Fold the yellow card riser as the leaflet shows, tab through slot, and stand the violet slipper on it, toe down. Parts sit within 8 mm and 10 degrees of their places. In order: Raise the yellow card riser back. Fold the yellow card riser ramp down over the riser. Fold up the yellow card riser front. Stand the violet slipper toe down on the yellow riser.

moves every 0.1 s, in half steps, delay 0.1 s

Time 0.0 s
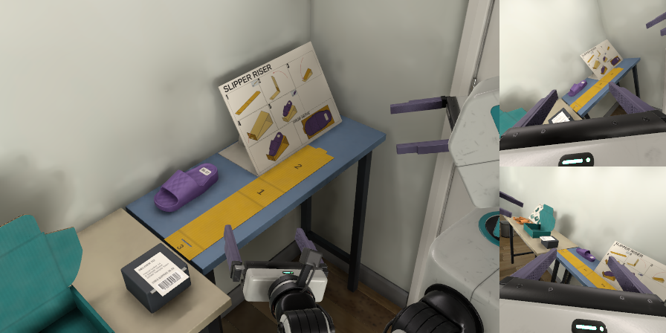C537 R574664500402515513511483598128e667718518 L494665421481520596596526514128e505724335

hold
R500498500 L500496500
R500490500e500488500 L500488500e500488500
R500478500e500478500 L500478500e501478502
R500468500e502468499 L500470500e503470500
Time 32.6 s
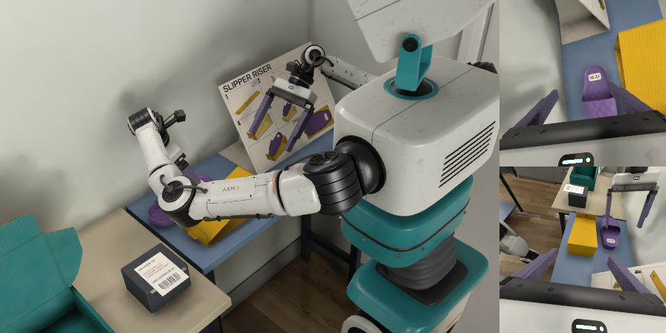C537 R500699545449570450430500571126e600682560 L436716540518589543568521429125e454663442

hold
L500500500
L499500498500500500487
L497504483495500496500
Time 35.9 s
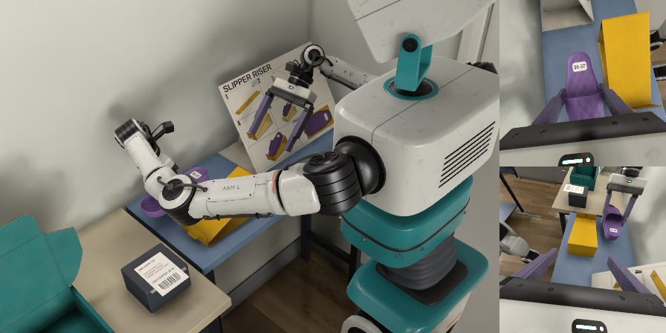C537 R500699545450571450430501571126e600682560 L436723527530591529569500428083e454662443

L515484491502500499500
L534468479502500496500
R501500497 L550454470504500495500
L561448466508500493500
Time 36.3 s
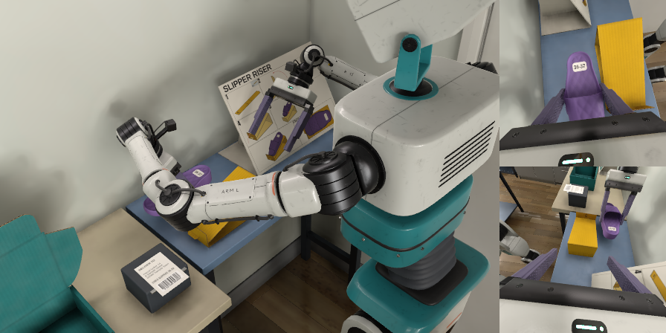C537 R500699545450571450430501571126e600682560 L439720525531590530569500428083e453663438

L571450467508500490500
L580460470511500487500
L587484485517500482500
L587508497520502479500
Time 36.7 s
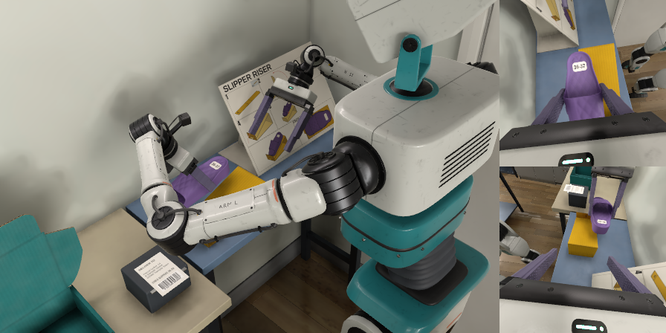C537 R500699545450571450430501571126e600682560 L455710518536586536570501428083e451663422

L575520504518502480500
L556522508514500485500
L529514506508500490500
hold
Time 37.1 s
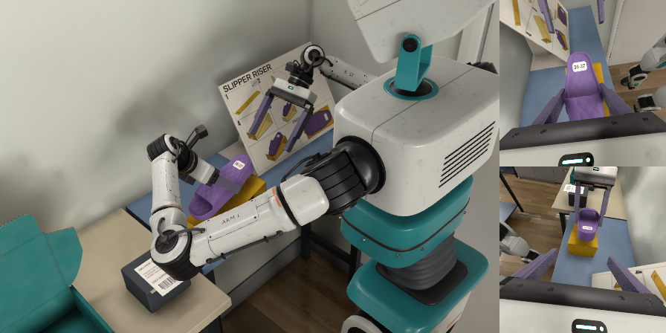C537 R500699545450571450430501571126e600682560 L471713518547575547570502428083e454669413

L500500500
hold
hold
hold
L496508498
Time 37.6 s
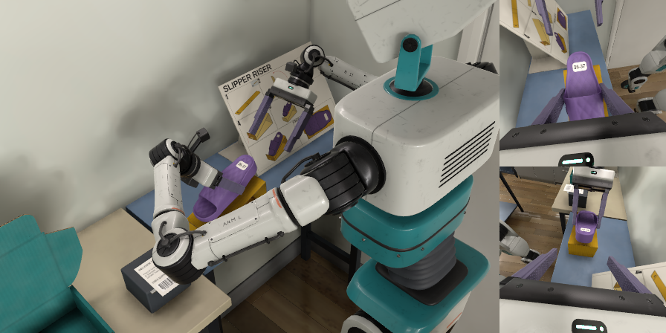C537 R500699545450571450430501571126e600682560 L472713518548573548569501428083e455670412

L494518494
L493526492
L494526494
L495518496
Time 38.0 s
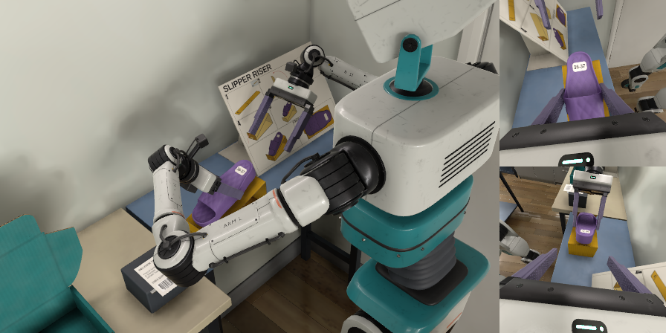C537 R500699545450571450430501571126e600682560 L471718517548573548569502428083e455671412

L497510499
L500504500
hold
hold
hold
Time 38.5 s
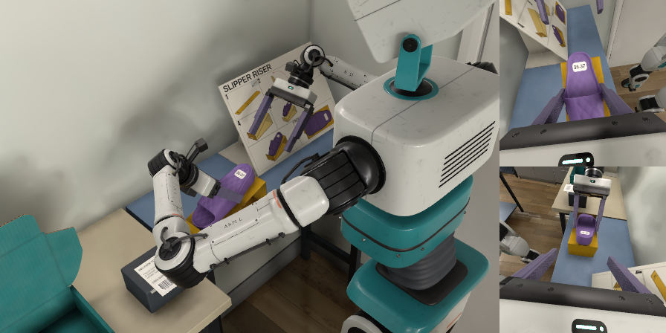C537 R500699545450571450430501571126e600682560 L470720517548573548569501428083e456672412

L500500500501500502539
hold
L500500500500500500500
hold
hold
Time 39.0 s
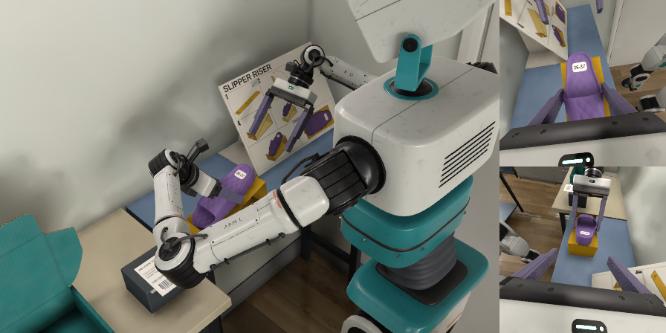C537 R500699545450571450430501571126e600682560 L470720517548573548569502428102e456672411

hold
L494490494
L486472485
L477450477
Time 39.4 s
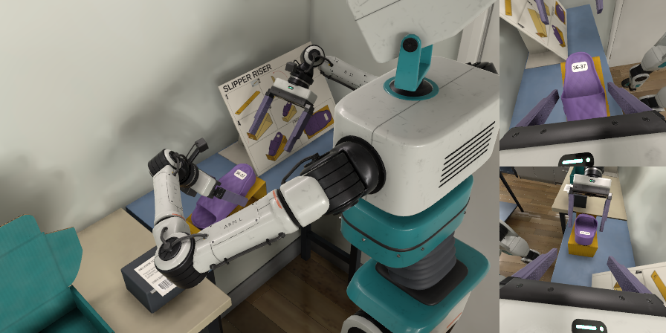C537 R500699545450571450430501571126e600682560 L470719517548573548569502428122e455672411

L470434469
L467426464
L464426463
L468434466
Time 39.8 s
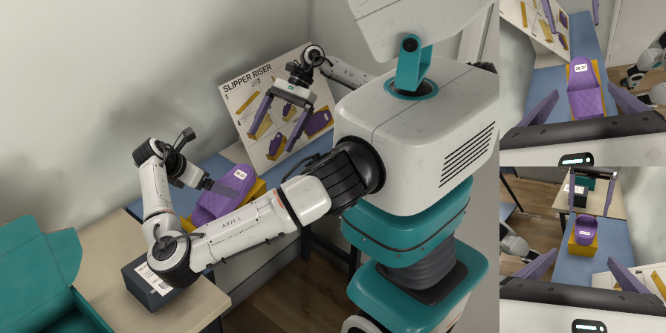C537 R500699545450571450430501571126e600682560 L464706510548573548570502428122e453665406

L474446472
L482464483
L493484492
hold
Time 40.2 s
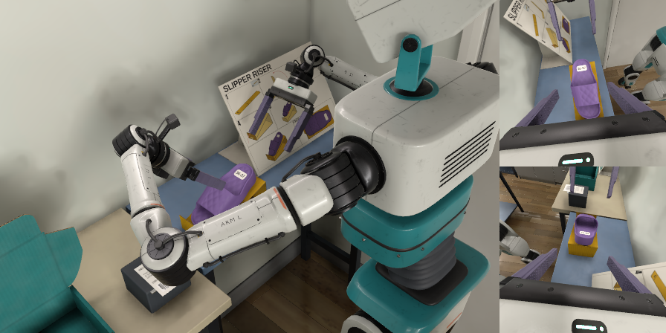C537 R500699545450571450430501571126e600682560 L458693504548573548569502428122e452660403

L500502500
hold
hold
hold
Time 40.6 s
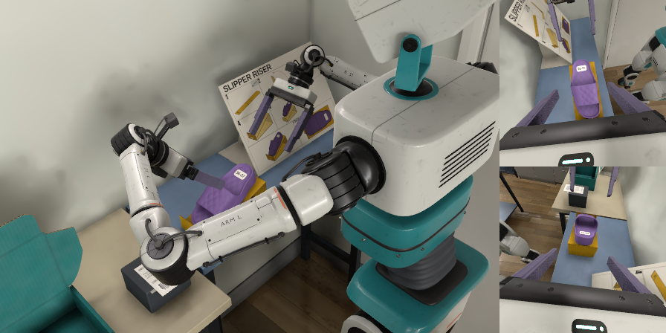C537 R500699545450571450430501571126e600682560 L458693504548573548569502428122e452660403

hold
hold
hold
hold
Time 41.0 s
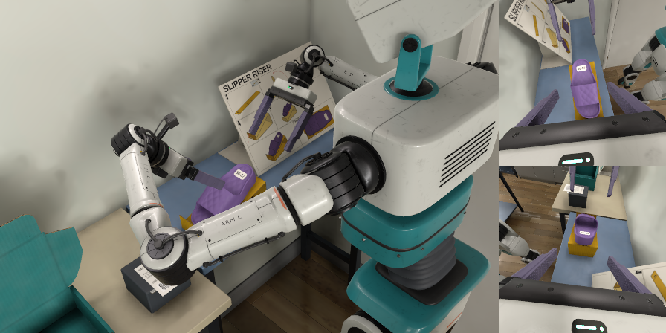C537 R500699545450571450430501571126e600682560 L458693504548573548569502428122e452660403

done
